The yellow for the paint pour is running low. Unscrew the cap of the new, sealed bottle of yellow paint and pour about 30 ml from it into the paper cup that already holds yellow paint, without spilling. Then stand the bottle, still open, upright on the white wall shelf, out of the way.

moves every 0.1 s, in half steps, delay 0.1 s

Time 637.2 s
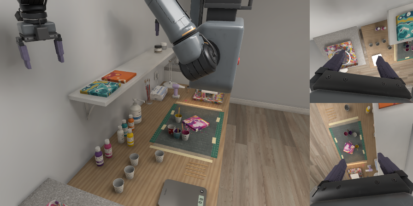C527 R518555575500600500407500537094e595484582 L409553416496600504572500570094e489483432

hold
B496498496
B484492487
B470485476
B459480468
B455479464
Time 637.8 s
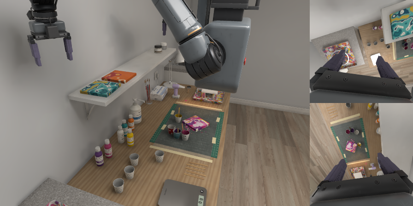C527 R533555578500600500409500541094e606484581 L417553425496600504575500566094e494483435

B457480466
B466484473
B479490484
hold
hold
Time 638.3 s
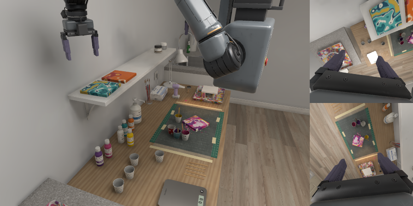C527 R564555582500600500413500550094e641484578 L433553441497600504581500558094e513483445

hold
hold
hold
hold
R502514507496496505500 L504500468485506497500
R504532515491490509500 L509498430469514492500
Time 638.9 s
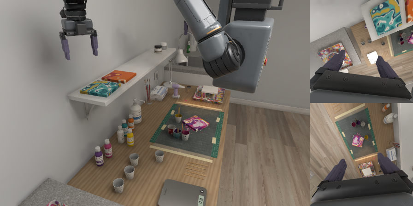C527 R563555582500600500413500550094e640484578 L432553441497600504581500559094e513483445

R508550523488486513500 L516498393455522484500
R509562529485484517500 L525494364443526476497
R510570530486486519500 L530490354438524467500
R509570529487490521497 L536486353436520458495
R506574522489494519500 L541484352437514451500
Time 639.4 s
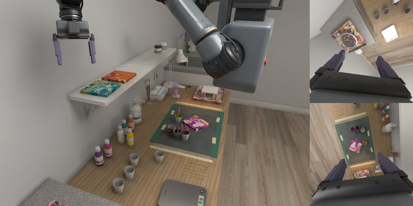C527 R565569588487598488408493540094e650499590 L437551410511591461591506540094e507493456

R503572520490496517496e539576528 L544482361437508447500e436636557
R502564514492498514500e530558517 L544484386438504450500e447654556
R502554511495500511500 L542486412441500455500
R501552508497502508500 L539488427445502460500
R499550504495502506500 L531494444445506463500
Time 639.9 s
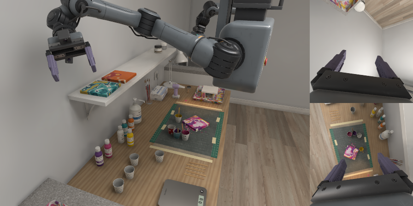C527 R566588593473594478409482537094e660520599 L449547377540545420592484536089e492530470

R497548500495502506500 L527498463446510466497e512700511
R496548502495502506500 L526502474446512466500
R496548499494504508500 L521506485447516464496e555692486
R495550496490506510500 L514512498449520461500
R492550494489506512496 L511518508449520458500
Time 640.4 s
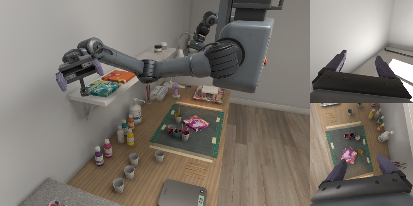C527 R565601594466591474411478540090e662529600 L456547367537488408588472539085e496582471

R489552492487510515500 L505524516449522455500e613658454
R487554488484512518500 L500530527449524451500e632640445
R488546489486512519500 L499532532457522454500e627614434
R492524494492508511500 L499520519474514474500e578570438
Le526534447
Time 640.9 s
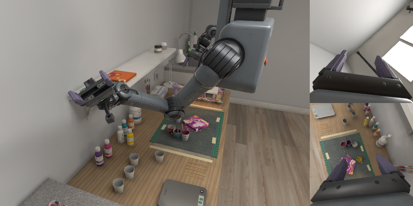C527 R562615591451581467419472551086e665531599 L458554373501439421580453538085e526622458

Le504520451
R498504499499500502500 L500502503498500496497e507520453
R491524491491506509500 L497524525483512475500e566538447
R482544484483514517500 L491546550464524454500e634552425
R481556479479518522497 L488568571455532440496e670542406
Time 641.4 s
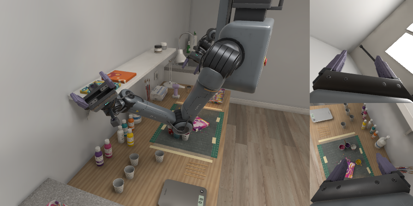C527 R560618590446577465422470555086e665532599 L456556376490433427577448537084e536631444

R475560477478520523500 L484582587452538433500
R469562478478522523500 L484594600455540433500
R469564475479522522500 L487602607461540435500
R467562474482520521500 L488602608465540440500
R464562474483518520500 L491602610467538444500
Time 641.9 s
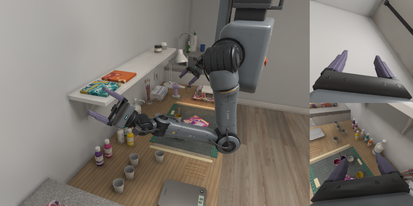C527 R553635584426556463440469574083e662544604 L453579400429436469550424541080e579634418

R463562473484518518500 L496604611470538446496
R461560472487516518500 L499604610472536450500
R462562470488516516497 L500604612471536452495
R462562470491514516500 L502602613471536454500
R462560470492514514496 L506600611473534456496
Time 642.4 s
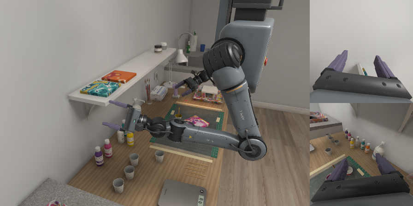C527 R543652576412537469458472586083e654568606 L452608430403477512526418551077e592626400

R462558470495512514500 L509600610472534457500e470504476
R462558470496512512500 L510600611471534459500
R462560470497512510500 L511598610470534463500
R462560470500512510500 L514594609469534465497
R462558470503510510500 L515596608466532465500
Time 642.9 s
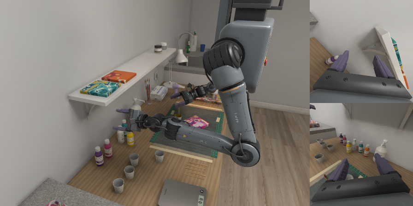C527 R532668568405524478472472592079e645593600 L455636460412521542514426566073e583628394

R461558469504510508496 L518596607463532466500e420524525
R461558469505510506500 L521594607459534468500e413524538
R467552471506510505500 L525592602456536468497e406522550
R477536481505508504500 L526592600454538469500e403518568
R487520491503504502500 L529592603450538471500e405510589
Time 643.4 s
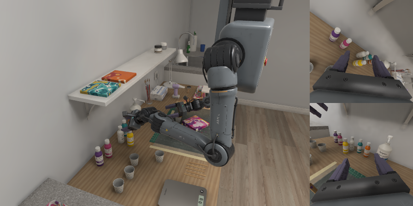C527 R522684560402518488483467593075e635613586 L460662490440563550518450585067e560634402

R495508496 L535590602442542470500e405502609
R500502500501500498497 L534574586444540474497e417492610
L525550558459530482500
L516530532474518488500
L509512511488508496500
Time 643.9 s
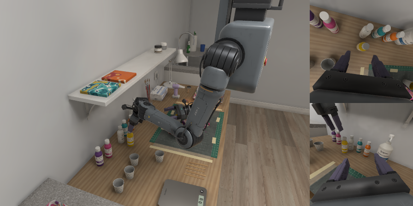C527 R520686559402517490485465592075e633616583 L468683513473592527542486590064e537633427

hold
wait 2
L500500500
hold
hold
L492504504496500495490
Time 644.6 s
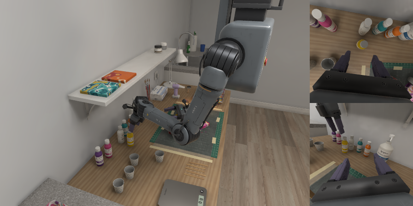C527 R520687558402517490485465592072e634616583 L469685515475594523545490589064e536633430

L487508508491500489486
L481508516485500484500
L479512519483500480483
L475514521481500479500
L477518521481500479496
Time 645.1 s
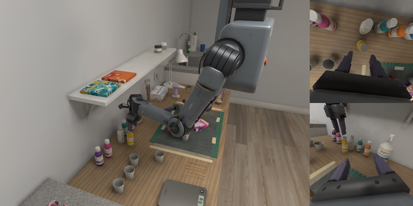C527 R520687558402517490485465592072e634616583 L465687518486598513544494590047e530629443

L481526519483500483500
L486536512487500488497
L495532504
L498522499
L501514496500500500500
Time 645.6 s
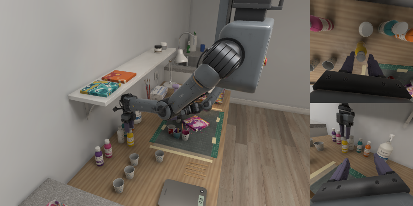C527 R520687558402517490485465592072e634616583 L461695522500600500543500590040e518617457

L498504499
hold
L500500500500500500478
hold
hold
hold
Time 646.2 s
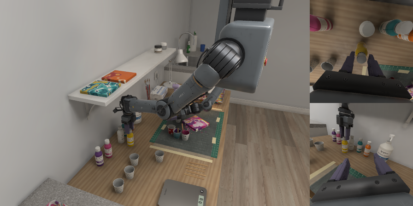C527 R520687558402517490485465592072e634616583 L461696521500600500543500590040e517617457

hold
hold
hold
hold
L508486506502502501504
L521472515505506504500
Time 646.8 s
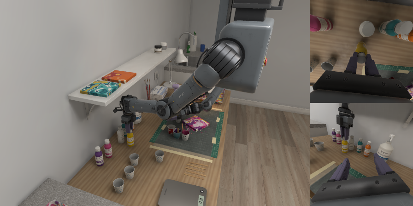C527 R520687558402517490485465592072e634616583 L461696521500600500544500590025e517617457

L546464531510516507500
L570460543515524511500
L581456549518528513500
L581454549518528513500e558532478
L579454551516526512500e552524483
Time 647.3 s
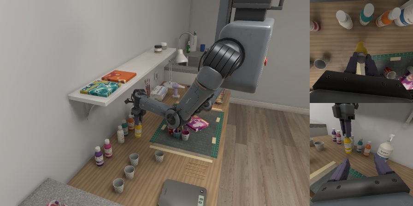C527 R521687558402517490485465592072e633616583 L477685531492599513560495580025e529625452

L579454551515524511500
L581456549513520509500
L582458547510516507500
L582458547510516507500
L577458547510516507500
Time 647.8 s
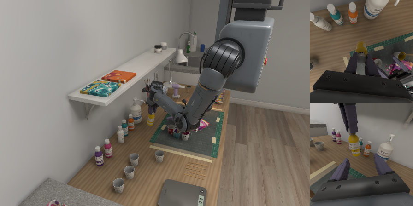C527 R520687558402517490485465592072e633616583 L500673545486595527575492565025e539630449

L558468535508512506500
L538478523505510504500
L517490510
hold
hold
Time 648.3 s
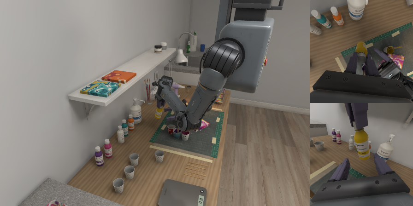C527 R520687558402517490485465592072e633616583 L511667552485593533581493558025e541630450

L498500499502500501500
hold
hold
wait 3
L499498502
hold
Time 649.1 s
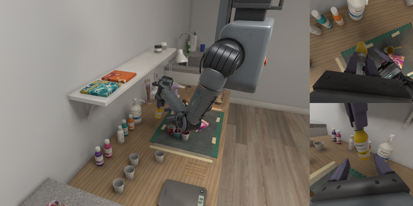C527 R520687558402517490485465592072e633616583 L511667552485593533581493558025e541630449

hold
hold
R490498500500500500496
R478494499
R464490498499500502495 L498500499
R455488497
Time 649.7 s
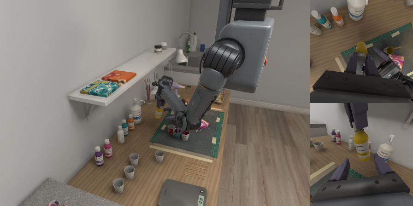C527 R518686558402517490485465592072e632616583 L511667552485593533581493558025e541630450

R451488496500500503495
R454490496
R465492497500500500495
R478494499500500500500
R490496500
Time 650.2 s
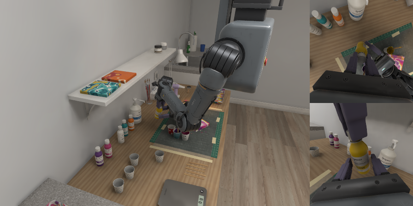C527 R506683557402516490485465593057e625619582 L511667552485593533581493558025e541630449

hold
hold
R500500500500500500495
hold
R500500500500500500495
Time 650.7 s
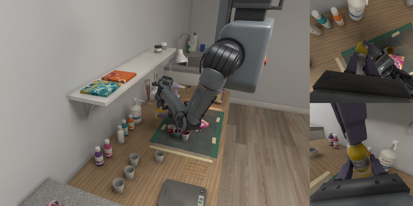C527 R505683557402515490485465593052e624619582 L511667552485593533581493558025e541630449

hold
R500500500500500500495
hold
R499500502500500500495
hold
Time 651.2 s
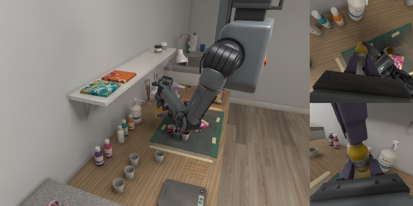C527 R505683557402515490485465593043e624619582 L511667552485593533581492558025e541630449

hold
hold
L500500500502486494500
L500498500504468488500
L500498500509448481500
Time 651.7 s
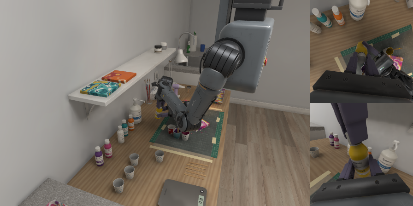C527 R505683557402516489484465592042e624618582 L511667552485593533577490563025e541630449

L500498500510432475500
L501498498514416471500
L501498498515404466500
L501498498516400465500
L500498500516400465500
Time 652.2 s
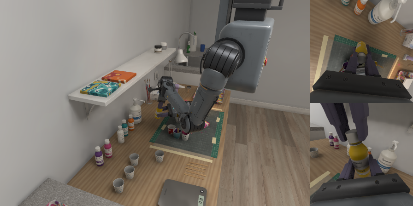C527 R505683557402515490485465592042e624619582 L511666552485593533510468594025e545631449

L502498501516400465500
L500498500516400465500
L501498498516400465500
L500498500516400465500e503500502
L502496501516400465500
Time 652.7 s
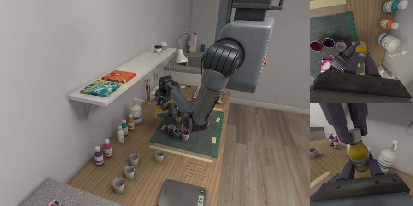C527 R505683557402515490485465593042e624619582 L511666552485593533421469552025e549631450

L500496500516400465500e498500499
L502496501516400465500
L498496499516398465500e498500499
L500498500516398465500e495500496
L500498500516400465500e497502498
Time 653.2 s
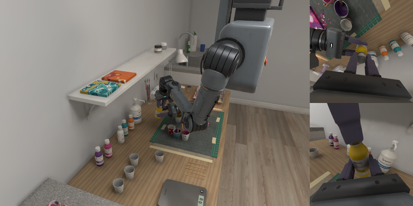C527 R505683557402515490485466593042e624619582 L511666552485593533408500460025e549631450

L500496500516400465500
L500496500516398465500e498500499
L500496500516398465500e495500496
L498498499516400465500
L500498500516400465500e498500499
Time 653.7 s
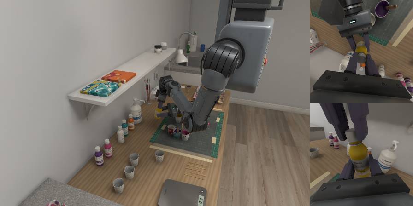C527 R505683557402515490485465593042e624619582 L511666551485593533484531406025e549631450

L501496498516398465500
L498496496516398465500e497500498
L500498500516400465500e495500496
L500498500516400465500e497500498
L500498497515404466500
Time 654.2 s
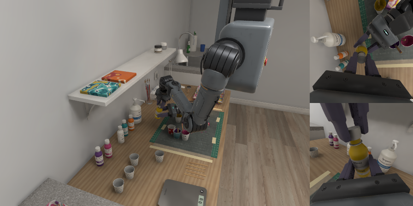C527 R505683557402516490485465592042e624619582 L511665552485593533576532443025e549631450

L501496498512428474500e500500500
L501494498507456483500
L500496497503478492500
hold
hold
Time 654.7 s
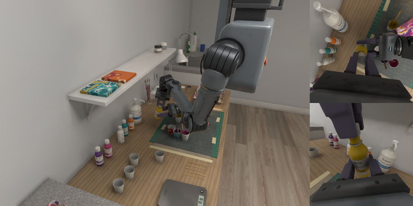C527 R505683557402516490485465593042e624619582 L511664551485593533597520488025e549631450

hold
R500500500500500500507 L501490496500500500507
L501482491
L494486478496504499500
R502498501500502500500 L485498467491510499500
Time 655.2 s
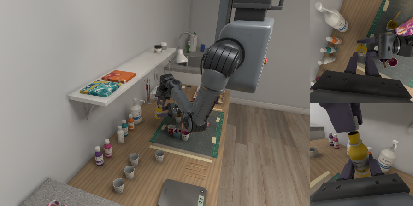C527 R505683557402516490485465593042e624619582 L511662550485593533597520488025e549631449

R514498505496506499500 L473520456490514497500
R527498510488512499500 L465542452487516498500
R545496516482518497500 L463552453485516497500
R556494521478524496500e546492501 L460554453485516497500
R563494526476528495500 L460554453487516498500
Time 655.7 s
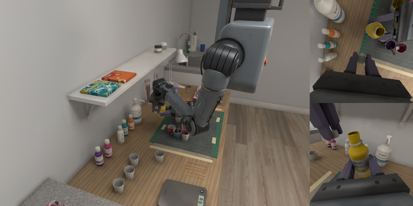C527 R513682560401517499495475597042e630618582 L503671537492597523595515473026e550632447

R564494524474528496500 L460554453486516499500
R564494524474526496500 L460554453487516498500
R561496525476526495500 L460554456487516498500
R561496525476526495500 L462558457487516498500
R561498522474526496500 L463558456487514498500
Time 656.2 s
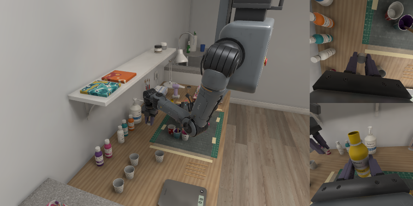C527 R530681567405524519519498598042e643615581 L492686525497599512590508457026e548633446

R558502522472524494500 L466560458488514499500
R555504520472522494500 L467562464488514499500
R547508520472520494500 L474568468490510497500
R539514514469516495500 L478570476494508498500
R524520508466510495500 L486576485497506500500
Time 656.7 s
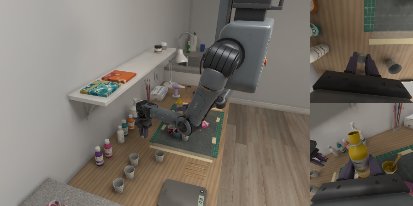C527 R545682572412537530540522589042e653610582 L483704515500600501584500446026e541631446

R511528505464506496500 L495574494e473490513
R502532504464502496500 L500560500e476490512
R500534503464500496500 L499544502500500500500e484490515
R500532503464498496500 L500532503
R500528503465498497500 L500522500
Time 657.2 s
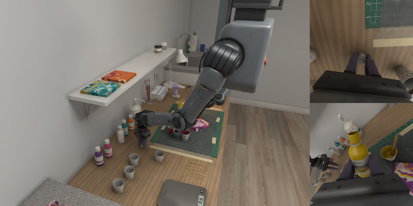C527 R547691573415549519545549575042e654605586 L482721513500600500583500444026e535628450

R502522501472500497500 L498514499
R500516500482500497500 L500508500500500500516
R500508500493500500500 L502504501
hold
hold
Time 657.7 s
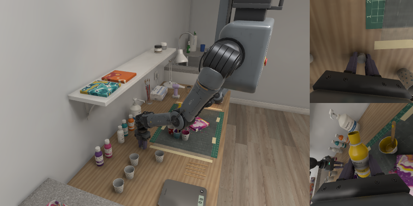C527 R547695574415552509545561565042e653603588 L482724514500600500583500444030e534627452

R500498500500500500500
hold
hold
hold
hold
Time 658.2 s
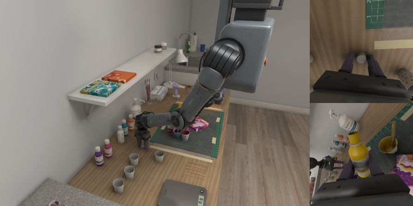C527 R547695574415552509545561565042e654603588 L482724513500600500583500444042e534627452

hold
R497500500
hold
hold
hold
